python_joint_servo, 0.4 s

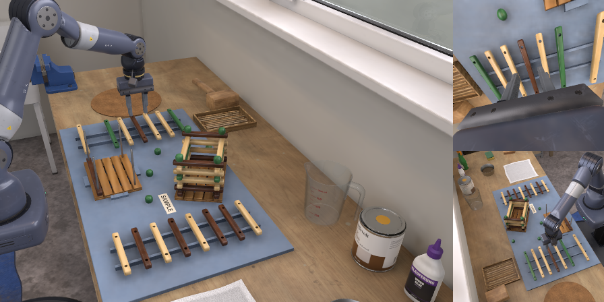R joints -30 41 71 0 67 -60, 516 259 119, 0 0 -100, -100 0 0, 40. Torso joints 531. Base. Camera 237 -1071 794, 36 77 -53, 91 -41 2
arm.servo_j([-0.523, 0.718, 1.240, -0.004, 1.176, -1.050])
arm.gripper.move(0.040)
torso.move(0.531)
base.move(0.000, 0.000, 0.000)

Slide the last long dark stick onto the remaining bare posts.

arm.servo_j([-0.525, 0.753, 1.251, -0.002, 1.124, -1.048])
